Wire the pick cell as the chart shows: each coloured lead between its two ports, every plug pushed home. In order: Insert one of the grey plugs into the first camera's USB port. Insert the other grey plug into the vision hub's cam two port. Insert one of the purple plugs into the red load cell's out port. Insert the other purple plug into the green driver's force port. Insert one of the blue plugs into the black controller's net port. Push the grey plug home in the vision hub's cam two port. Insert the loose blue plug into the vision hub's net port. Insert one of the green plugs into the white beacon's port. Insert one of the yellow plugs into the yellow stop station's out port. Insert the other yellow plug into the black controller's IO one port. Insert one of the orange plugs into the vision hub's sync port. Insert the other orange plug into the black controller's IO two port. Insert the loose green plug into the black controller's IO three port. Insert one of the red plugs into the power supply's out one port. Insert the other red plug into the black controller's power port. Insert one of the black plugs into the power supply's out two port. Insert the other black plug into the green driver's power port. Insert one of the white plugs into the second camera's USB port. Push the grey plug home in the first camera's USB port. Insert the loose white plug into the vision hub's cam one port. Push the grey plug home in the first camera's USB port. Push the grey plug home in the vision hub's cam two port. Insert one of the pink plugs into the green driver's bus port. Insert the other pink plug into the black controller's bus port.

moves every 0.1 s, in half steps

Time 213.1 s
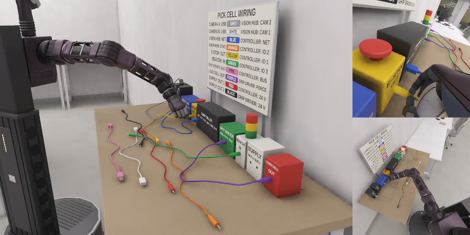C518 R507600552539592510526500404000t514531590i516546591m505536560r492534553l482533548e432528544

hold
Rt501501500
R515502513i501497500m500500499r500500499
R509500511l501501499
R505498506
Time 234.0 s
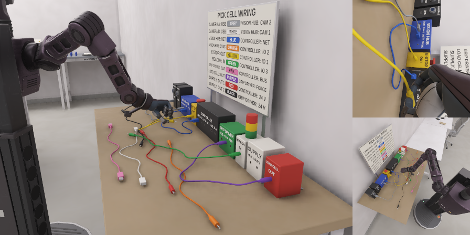C518 R490593518564571473546492589003t515527590i516548591m506538553r491537547l482535542e427503488

R484500529 B489492500
R483498530 B488491500
R483498532 B487491500
R483500532 B487490500
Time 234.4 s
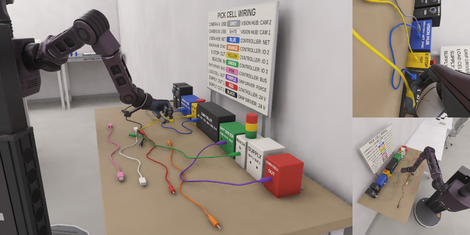C518 R490593518564571473546493588003t515527590i516548591m506538553r491537547l482535542e432502485

R482500534 B487490500
R481500535 B486490500
R481500535 B486490500
R481498535 B486489500
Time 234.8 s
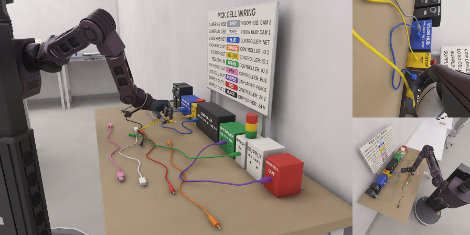C518 R490593518564572473546493589003t515527590i516548591m506538553r491537547l482535542e437502482

R481498535 B486489500
R480500538 B485489500
R479500536 B485489500
R481498535 B486489500
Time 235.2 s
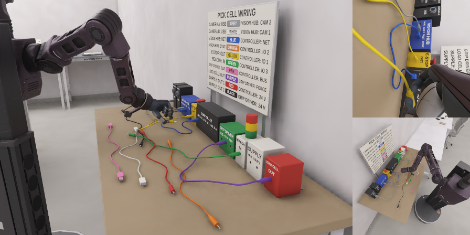C518 R490593518564571473546493588003t515527590i516548591m506538553r491537547l482535542e443503478

R481498537 B486490500
R480500539 B485490500
R480500538 B485489500
R480498533 B486489500
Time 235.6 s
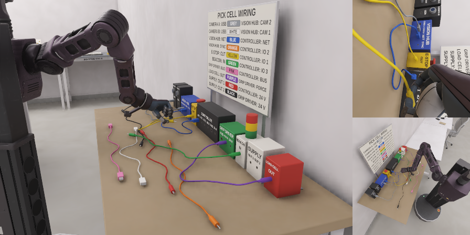C518 R490593518564571473546493588003t515527590i516548591m506538553r491537547l482535542e449504475

R482498532 B486490500
R481500535 B486490500
R481500535 B487490500
R483500532 B488491500
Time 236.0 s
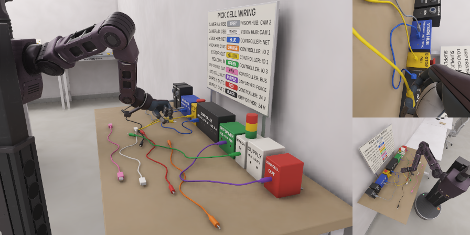C518 R490593518564571473546493588003t515527590i516548591m506538553r491537547l482535542e454506471

R483500532 B488491500
R483498530 B488491500
R484498527 B489492499
R487500525 B489493499
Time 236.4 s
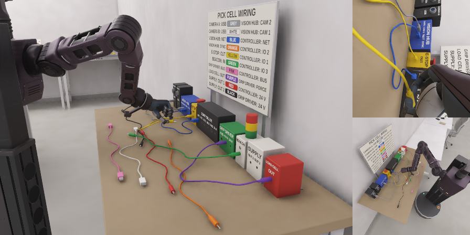C518 R490593518564572472546493588003t515527590i516548591m506538553r491537547l482535542e459508468

R485498526 B490493500
R485498524 B491493501
R488498523 B492493500
R489500520 B492494500
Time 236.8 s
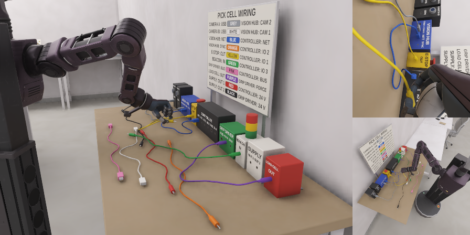C518 R490593518564571472546493588003t515527590i516548591m506538553r491537547l482535542e463511466

R490500518 B493495500
R490500516 B494496500
R491498513 B495496500
R492500512 B496497500
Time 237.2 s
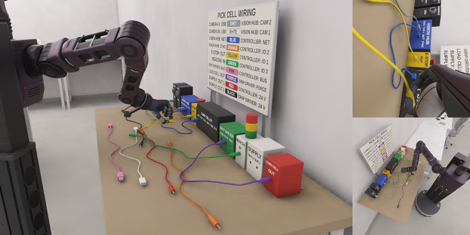C518 R490593518564571472546493588003t515527590i516548591m506538553r491537547l482535542e465512465

R495500509 B497498500
R497500508 B498499500
R496498506t500505498i501495497
hold
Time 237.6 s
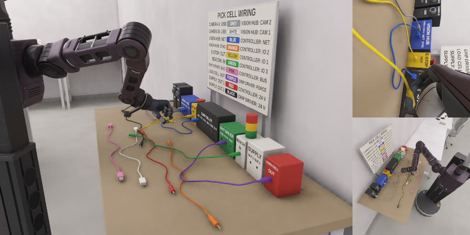C518 R490593518564571473546493588003t515527590i516548591m506538553r491537547l482535542e466513465

hold
hold
R503496507504488498500
R507492515507474497500
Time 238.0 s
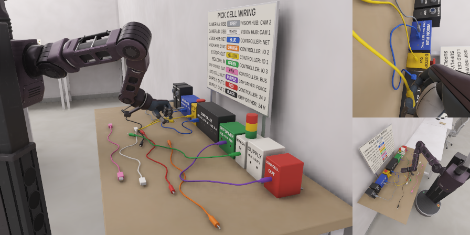C518 R490593519565572474544492589003t514527590i516548591m506538553r491537547l482535542e466513465

R512488521514460496500
R513488525516450497500i501494496
R518492525518444496500t500506498i501493496
R519496527518442496500t500507497i501492495
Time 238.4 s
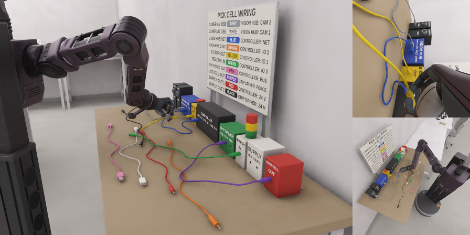C518 R493591524571571502516482597003t514527590i516548591m506538553r491537547l482535542e463509459

R519500527519442498500t501509497i502491495
R519504527518444501500t501510496i502490494
R516508521512454503500t501511495
R514508516508466503500
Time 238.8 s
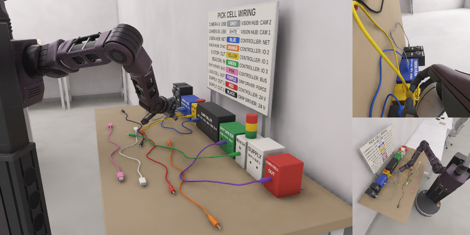C518 R497591529565569534482471594002t514528590i518548591m506538553r491537547l482535542e460515452

R507504510505480502500
Rt501507497i499492495
R497500503500498500500t502503499i499495497
hold
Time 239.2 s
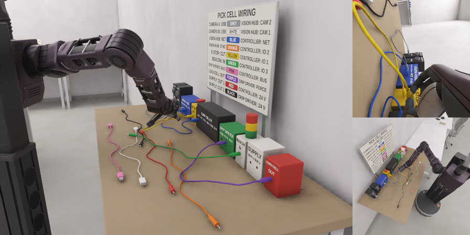C518 R498592531561568541474469591002t513528590i515548591m506538553r491537547l482535542e461517452

Rt502505498
hold
R503502501499500503500
R514508496498498505500
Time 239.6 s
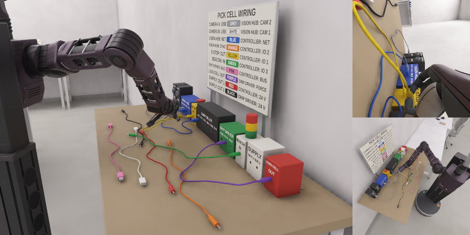C518 R498592530560569540474469592003t515527590i516548591m506538553r491537547l482535542e461517452

R526518490498494510500
R538524487497492512500
R540526486496492515500
R533522490497494512500
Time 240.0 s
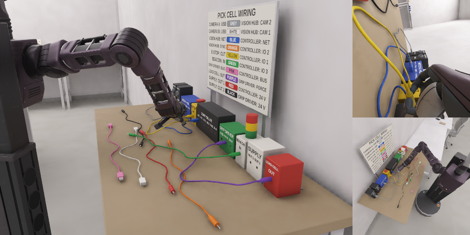C518 R504596528553574541472469591003t515527590i516548591m506538553r491537547l482535542e464517458

R519514494497496508500
R508506499
hold
hold
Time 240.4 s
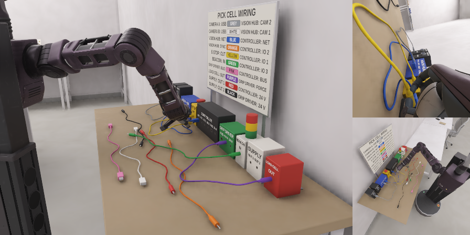C518 R507598527550576541472469591003t515527590i516548591m506538553r491537547l482535542e466517462

hold
R505500502
R511500504500502500500
R516500506
R514500507501504497500
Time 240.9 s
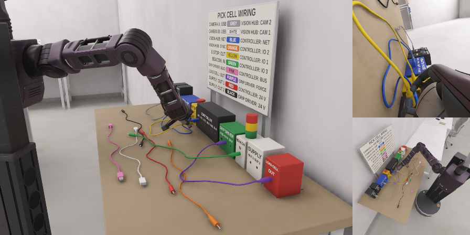C518 R509599528550576541473469591003t515527590i516548591m506538553r491537547l482535542e466518463

R514500507
R515500504501504497500
R515500504
R515502504500504500500
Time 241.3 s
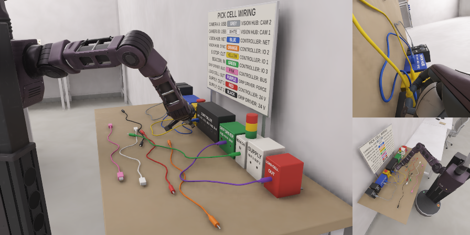C518 R512599528552575541474469591003t515527590i516548591m506538553r491537547l482535542e467519464

R511502506
R509500505
R506498504499500498500
R503498503
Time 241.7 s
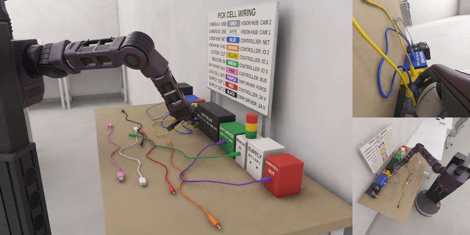C518 R515599529552575540475469592003t515527590i516548591m506538553r491537547l482535542e468519465

R503498503
R503498503
R503500503
hold
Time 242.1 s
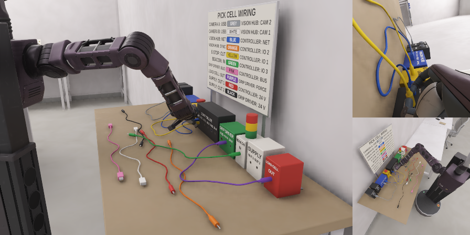C518 R516599529552575540475469592003t515527590i516548591m506538553r491537547l482535542e468520466

hold
hold
Rt501506498i501493496
Rt501509497i501492495
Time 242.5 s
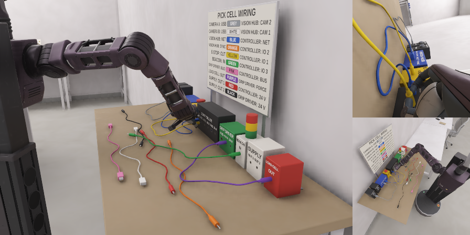C518 R516599529553575540475469592003t515527590i516548591m506538553r491537547l482535542e468520466

R503498501t501511496i502490494
R505498502t501512495i502489493
R507500501500498500500t501513493i503487492
R508502503
